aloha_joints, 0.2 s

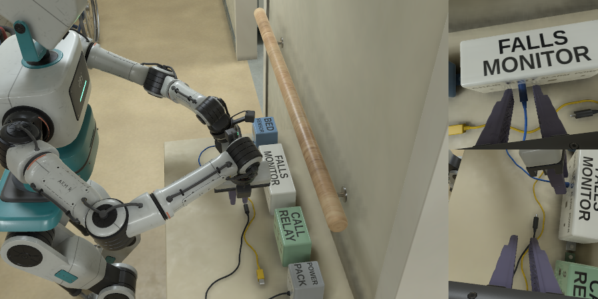R joints 76 47 -64 76 100 -93 -65, 536 -240 120, -3 42 -91, 100 7 0, 19. L joints 66 -8 -64 65 31 -91 62, 596 -72 50, 45 1 -89, 4 -100 0, 32. Torso joints 273. Base. Camera 487 -1132 1026, 2 77 -64, 100 -6 -4
[1.153, -0.142, -1.123, 1.131, 0.540, -1.593, 1.088, 0.25, 1.328, 0.818, -1.109, 1.324, 1.740, -1.631, -1.143, 0.15, 0.273, 0.000, 0.000, 0.000]

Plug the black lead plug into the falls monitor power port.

[1.153, -0.140, -1.122, 1.138, 0.540, -1.598, 1.090, 0.25, 1.327, 0.814, -1.110, 1.318, 1.738, -1.630, -1.145, 0.15, 0.273, 0.000, 0.000, 0.000]
